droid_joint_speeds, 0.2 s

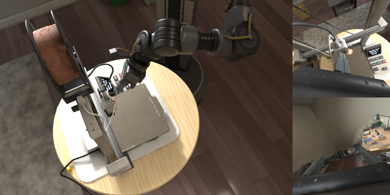R joints 93 52 -40 143 -44 -3 -35, 382 -79 622, 34 94 -7, 91 -34 -24, 110. L joints 70 15 -60 92 -73 -33 -112, 627 -3 248, 46 -47 -76, -89 -29 -36, 0. Torso joints 826. Camera 989 289 1008, -42 -22 -88, -33 94 -7

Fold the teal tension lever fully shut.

[0.07, -0.07, -0.03, 0.01, -0.05, -0.05, 0.05, 0.00, 0.44, -0.25, -0.41, -0.62, -0.12, 0.44, 0.04, 1.00, -0.002]
